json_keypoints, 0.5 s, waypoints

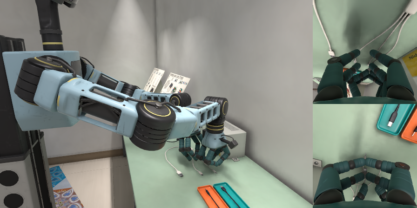R 568 -161 26, 1 0 -100, -95 -32 -1, 0, tips 19 -6 109, 19 7 109, -19 9 109, -19 -8 110. L 527 -97 37, 15 -39 -91, 93 37 -1, 20, tips 19 18 131, 19 -18 131, -19 -18 131, -19 18 131. Base. Camera 230 -763 430, 21 95 -25, 97 -22 -3
{"right": {"points": [566.2, -161.0, 146.2, 577.0, -158.3, 26.3, 558.1, -164.7, 26.1], "thumb": [18.6, -5.7, 108.7], "index": [18.6, 7.0, 108.7], "middle": [-18.6, 8.6, 109.5], "ring": [-18.6, -8.3, 109.6]}, "left": {"points": [508.6, -50.0, 146.0, 545.1, -89.0, 36.7, 508.0, -104.0, 37.0], "thumb": [18.6, 18.2, 131.1], "index": [18.6, -18.0, 131.3], "middle": [-18.6, -18.2, 131.1], "ring": [-18.6, 17.9, 131.0]}, "base": [0.0, 0.0, 0.000]}

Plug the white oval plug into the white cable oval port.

{"right": {"points": [551.2, -158.6, 149.4, 560.6, -155.0, 29.4, 541.8, -162.6, 29.4], "thumb": [18.6, -3.9, 107.8], "index": [18.6, 5.2, 107.8], "middle": [-18.6, 4.7, 106.8], "ring": [-18.6, -4.5, 106.9]}, "left": {"points": [510.6, -54.7, 141.8, 547.2, -94.0, 32.8, 510.6, -108.8, 32.9], "index": [18.6, -17.9, 131.4], "middle": [-18.6, -18.1, 131.1], "ring": [-18.6, 17.9, 131.1]}, "base": [0.0, -0.3, 0.000]}
